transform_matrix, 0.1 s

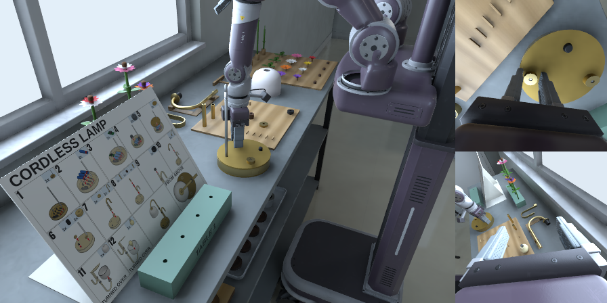R 605 -145 1122, 30 82 -49, 94 -34 -1, 94. L 382 245 844, 0 0 -100, -59 80 0, 32. Base. Camera -8 1106 1421, 37 -75 -55, -90 -44 0
right matrix: 0.172 0.940 0.296 0.605 0.455 -0.342 0.822 -0.145 0.874 -0.007 -0.486 1.122; gripper: 0.094
left matrix: -0.804 -0.595 -0.001 0.382 -0.595 0.804 0.002 0.245 0.000 0.003 -1.000 0.844; gripper: 0.032
base: 0.000 0.000 0.000

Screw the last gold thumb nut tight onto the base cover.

right matrix: 0.172 0.940 0.296 0.606 0.455 -0.342 0.822 -0.145 0.874 -0.007 -0.486 1.122
left matrix: -0.799 -0.602 -0.010 0.381 -0.602 0.799 -0.002 0.244 0.009 0.005 -1.000 0.854
